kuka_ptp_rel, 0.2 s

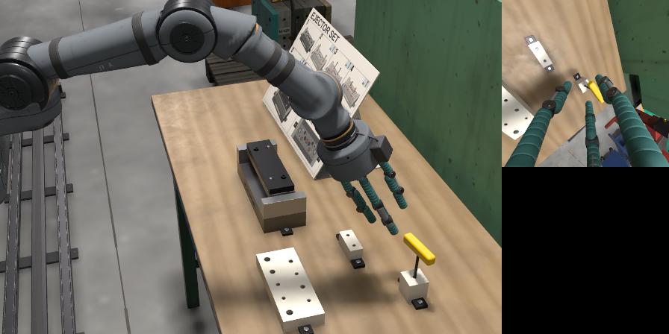R joints -5 20 67 63 -3 24 48, 818 -136 164, 47 -10 -88, 85 34 41, 58. Torso joints 939. Base. Camera 335 -1057 966, 19 80 -56, 97 -25 -2

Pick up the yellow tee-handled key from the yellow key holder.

PTP_REL {A1 2.97, A2 -0.74, A3 3.15, A4 -5.61, A5 3.35, A6 0.91, A7 1.39}
